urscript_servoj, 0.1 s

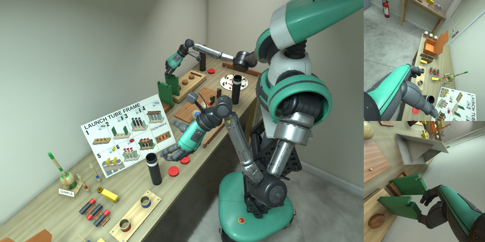R joints 26 37 4 78 -119 71 97, 573 -427 209, 45 -25 -86, 48 88 -1, 28, tips 15 25 124, 24 68 125, 7 68 126, -10 43 58, -22 40 53. L joints 21 43 15 135 37 -111 120, 440 340 452, 72 -43 -54, -21 -88 42, 96, tips 15 12 123, 21 -106 124, 4 -106 125, -13 -107 122, -28 -104 102. Torso joints 437. Base. Camera 300 863 1057, 12 -71 -70, -99 -11 -6
servoj([0.4485, 0.6507, 0.0710, 1.3630, -2.0808, 1.2389, 1.6852]) # right
rq_move(182) # right
set_thumb([0.015, 0.025, 0.124]) # right
set_index([0.024, 0.068, 0.125]) # right
set_middle([0.007, 0.068, 0.126]) # right
set_ring([-0.010, 0.043, 0.058]) # right
set_little([-0.022, 0.040, 0.053]) # right
servoj([0.3657, 0.7548, 0.2577, 2.3625, 0.6440, -1.9377, 2.0887]) # left
rq_move(0) # left
set_thumb([0.015, 0.012, 0.123]) # left
set_index([0.021, -0.106, 0.124]) # left
set_middle([0.004, -0.106, 0.125]) # left
set_ring([-0.013, -0.107, 0.122]) # left
set_little([-0.028, -0.104, 0.102]) # left
set_torso([0.437])
set_base([0.000, 0.000, 0.0000])

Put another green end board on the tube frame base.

servoj([0.5064, 0.6261, 0.0084, 1.3942, -2.1384, 1.2628, 1.7873]) # right
rq_move(163) # right
set_thumb([0.015, 0.022, 0.124]) # right
set_index([0.024, 0.072, 0.126]) # right
set_middle([0.007, 0.072, 0.126]) # right
set_ring([-0.010, 0.041, 0.064]) # right
set_little([-0.021, 0.038, 0.057]) # right
servoj([0.3628, 0.7541, 0.2586, 2.3616, 0.6428, -1.9349, 2.0875]) # left
set_base([0.000, 0.000, 0.0001])
